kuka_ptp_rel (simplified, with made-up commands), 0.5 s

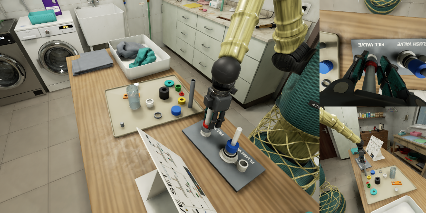R joints 157 15 11 116 -25 -45 47, 651 -222 91, 1 0 -100, 42 91 0, 34. Torso joints 457. Camera 1102 39 612, -43 -60 -67, -79 61 -3

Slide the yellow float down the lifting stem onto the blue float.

PTP_REL {A1 0.52, A2 -0.18, A3 -0.12, A4 -0.13, A5 0.30, A6 -0.44, A7 0.22}
GRIP(47.4)
